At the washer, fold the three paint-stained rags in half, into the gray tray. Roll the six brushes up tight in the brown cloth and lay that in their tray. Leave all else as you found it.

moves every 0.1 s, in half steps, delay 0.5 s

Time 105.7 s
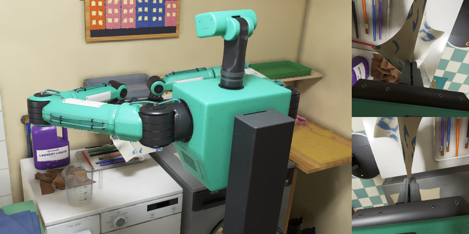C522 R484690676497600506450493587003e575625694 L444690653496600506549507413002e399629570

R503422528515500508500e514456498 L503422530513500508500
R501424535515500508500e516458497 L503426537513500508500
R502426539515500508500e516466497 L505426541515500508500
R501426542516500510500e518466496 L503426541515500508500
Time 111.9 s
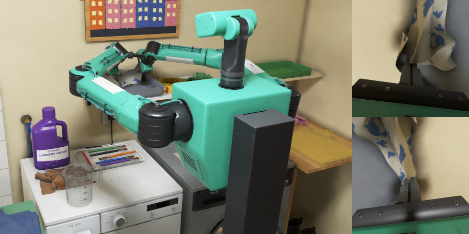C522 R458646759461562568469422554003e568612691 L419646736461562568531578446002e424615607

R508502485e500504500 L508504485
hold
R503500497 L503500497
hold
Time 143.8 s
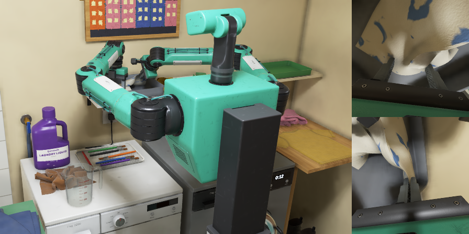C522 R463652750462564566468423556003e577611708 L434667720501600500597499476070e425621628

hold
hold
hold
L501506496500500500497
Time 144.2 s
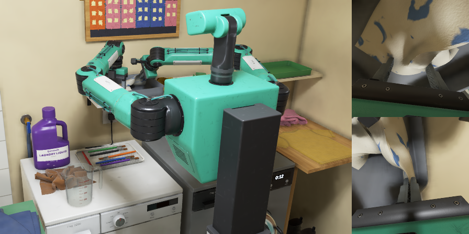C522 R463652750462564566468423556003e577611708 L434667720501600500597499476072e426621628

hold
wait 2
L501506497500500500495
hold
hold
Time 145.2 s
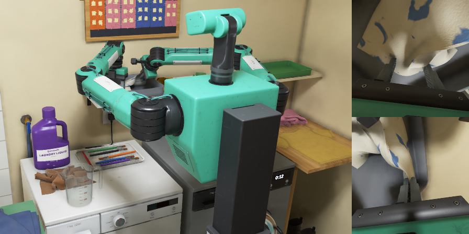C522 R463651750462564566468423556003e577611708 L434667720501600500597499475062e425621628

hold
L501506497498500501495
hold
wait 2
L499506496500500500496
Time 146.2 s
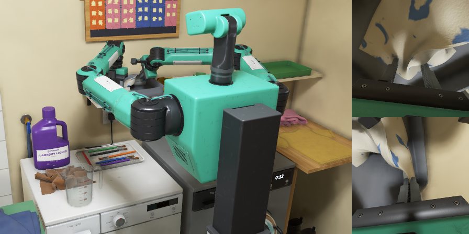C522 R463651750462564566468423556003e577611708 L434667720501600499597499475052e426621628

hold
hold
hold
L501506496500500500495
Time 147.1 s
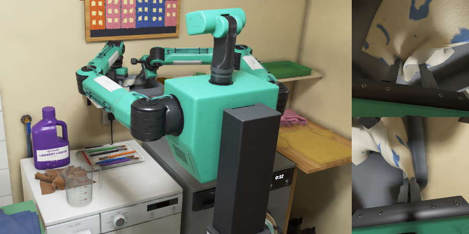C522 R463651750462564566468423556003e577611708 L434667720501600500597499475039e426621628

L501506496500500500500
hold
hold
hold
L499506498500500500494
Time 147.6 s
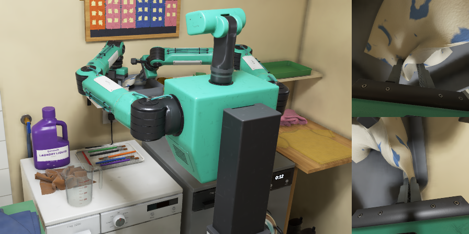C522 R463651750462564566468423556003e577611708 L434667721501600500597499475034e426621628

hold
L501506496
hold
L501506496500500500494
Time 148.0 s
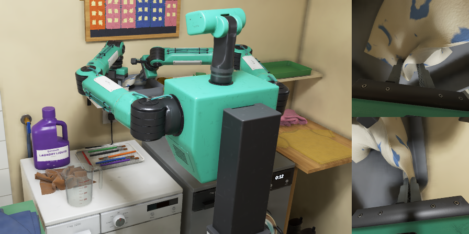C522 R463652750462564566468423556003e577611708 L434667720501600500597499475034e425621628

hold
L499504498500500500494
hold
L501506496500500500494
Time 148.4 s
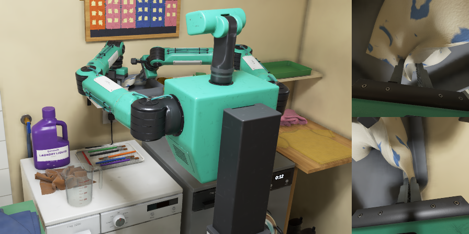C522 R463651750462564566468423556003e577611708 L434667720501600500597499475028e425621628

hold
L499506496500500500496
hold
L499504498
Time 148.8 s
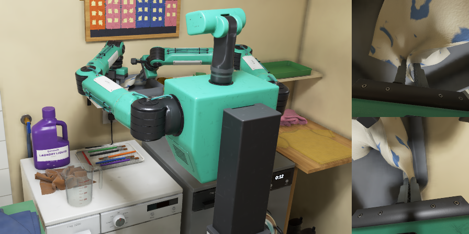C522 R463651750462564566468423556003e577611708 L434667721501600500597499475016e425621628

hold
L501506496498500501495
hold
hold
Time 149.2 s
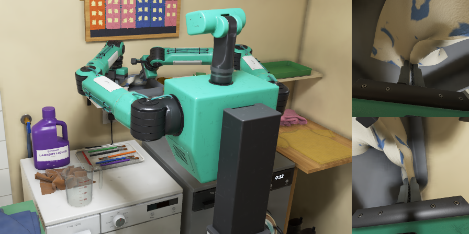C522 R463651750462564566468423556003e577611708 L434667720501600500597499475006e425621628

L499504496
hold
hold
hold
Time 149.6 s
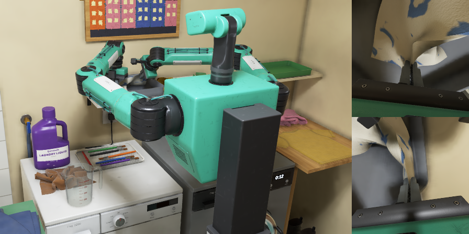C522 R463652750462564566468423556003e577611708 L434667720501600500597499475003e426621628

hold
R501496497500500500500 L499502498503502501500
R501496497497500499500 L497496499503506503500
R499494498495500497500 L494488500506512504500
R499492498492500496500 L492478501506518506500
R501490497490500495500 L490470501509524508500
R502488499489500493500 L490466503511526509500
R502488499489500493500 L490464503512528511500
R500488500489500493500 L489462506510528511500
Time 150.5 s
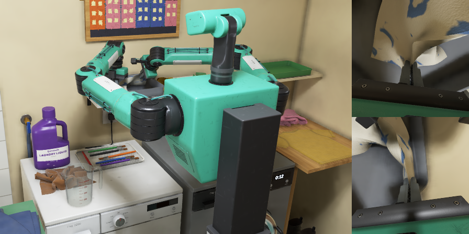C522 R463651750462565566468424557003e577610708 L434667721500600501596500473003e425621628

R502484499489500493500 L489462506510528511500e496478495
R502480499489500493500 L487462504513526513500
R504476499489500493500 L484460503513526515500
R503474497489500493500 L484460503511526515500
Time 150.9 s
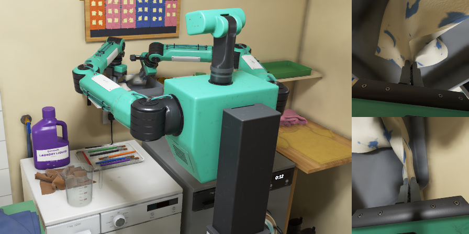C522 R463650750465571561465429562003e575609707 L432662722495600507591507458003e423618626

R504472499489500493500 L484458503512524517500
R504472499489500493500 L484458503512524517500
R506470498490500495500 L484458503512524517500
R506470500490502495500 L484458503511524515500
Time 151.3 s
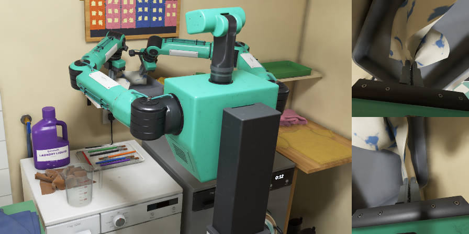C522 R463647751468577555462437567003e573607706 L429654724489598517579519442003e420614623

R506474500490502495500 L484462503509522516500
R506478500492500494500 L486466502509518514500
R507486502496500495500 L489476499507512508500
R508490504499502496500 L491484499504508505500
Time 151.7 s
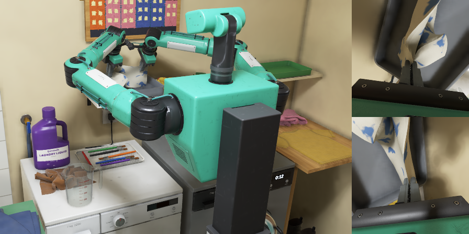C522 R463642751472583548458444572003e569604705 L426645725482594528564533431003e417610620

hold
R508498504499502498500 L497496497501500502500
hold
hold
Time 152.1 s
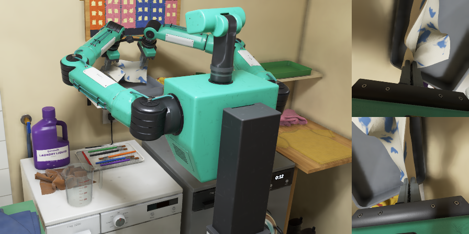C522 R463636750475587542457451576003e567602704 L423638726477590538548545424003e415608617

hold
hold
hold
L496498495
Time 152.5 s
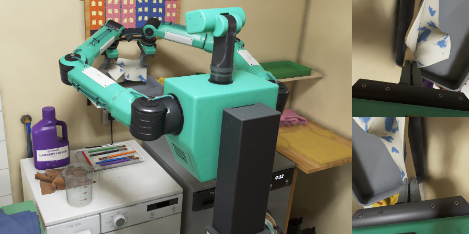C522 R463635750475588540456453577003e565601703 L422636727477588541544547423003e414607616

hold
hold
hold
hold
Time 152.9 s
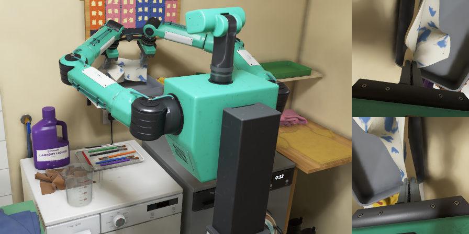C522 R463635750476588540456453577003e565601703 L422636727477588541544547423003e414607616

hold
hold
hold
hold
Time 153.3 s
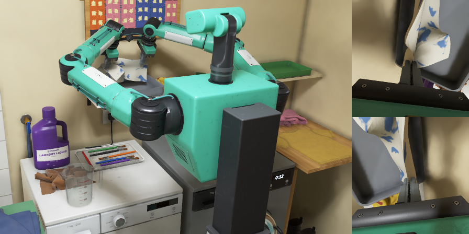C522 R463635750475588540456453577003e565601703 L422636727477588541544547423003e414607616

hold
hold
hold
hold
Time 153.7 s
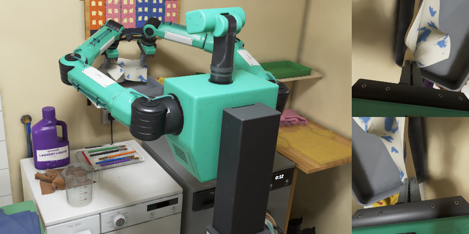C522 R463635750475588540456453577003e565601703 L422636727477588541544547423003e414607616

hold
hold
hold
hold
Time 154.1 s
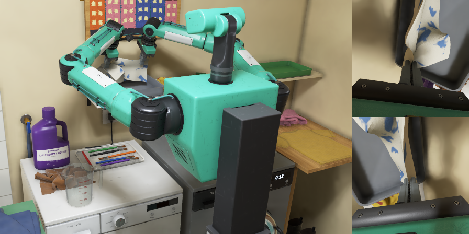C522 R463635750475588540456453577003e565601703 L422636727477588541544547423003e414607616

hold
hold
L496498493500498500509
L494498494
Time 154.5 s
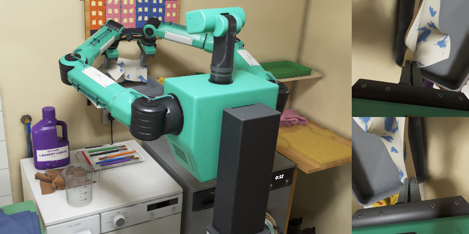C522 R463635750475588540456453577003e565601703 L422636727477588541544547423003e414607616

L494498494500500500509
L499500496500500500497
hold
L501498496
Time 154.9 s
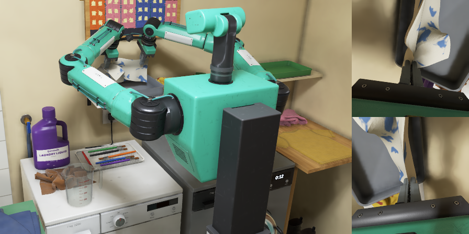C522 R463635750475588540456453577003e565601703 L422636727477588541544547423003e414607616

L501498496500500500509
L499498496e503498503
L499498496e506494504
Re492498496 Le504498505
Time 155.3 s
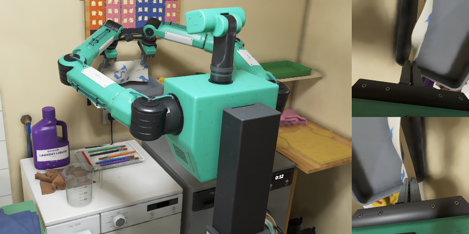C522 R464635751477588541456453577003e566601703 L421636726476588541544547424003e413607615

L501496496
L498498494
hold
L499498496
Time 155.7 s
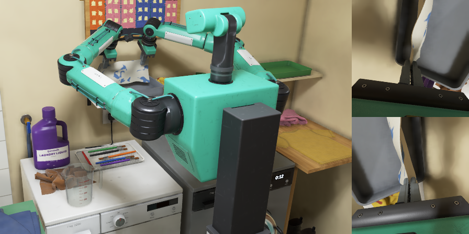C522 R464635751476588541456453577003e566601703 L420636726476588541544547424003e413607615

L499496496
hold
hold
L501498496
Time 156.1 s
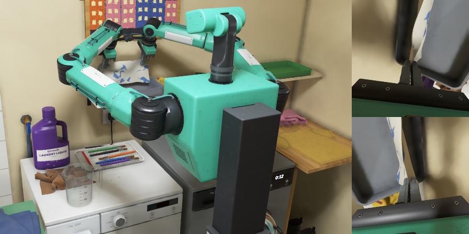C522 R464635751476588541456453577003e566600703 L420636726476588541544547424003e413606614

hold
hold
hold
hold
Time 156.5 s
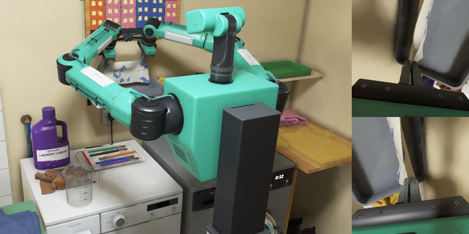C522 R463635751476588541456453577003e566600703 L420636726477588541544547424003e412606614

hold
hold
hold
hold
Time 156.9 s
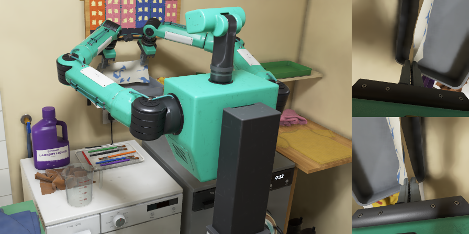C522 R463635751476588540456453577003e566600703 L419636725477588541544547424003e412606614

hold
hold
hold
hold
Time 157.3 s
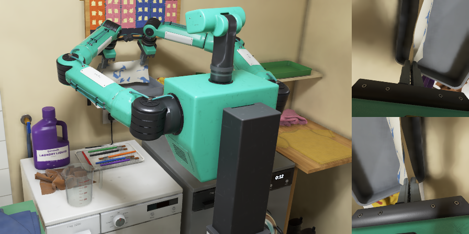C522 R463635751476588540456453577003e566600703 L419636725477588541544547424003e412606614

hold
hold
hold
hold
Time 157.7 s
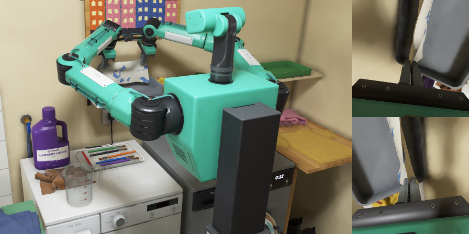C522 R463635751476588540456453577003e566600703 L419636725477588541544547424003e412606614

R499498504504500501500 L497498503503500503500
R495500512509500503500 L493500511508500506500
R488504521515500508500 L486502521516500510500
R482506529521500512500 L479502532521500512500
R477506535526502515500 L476504537524500515500
R476508537528502514500 L476504537526500517500
R479510532525500513500 L479506532526500515500
R485512524523500512500 L483510526523500512500
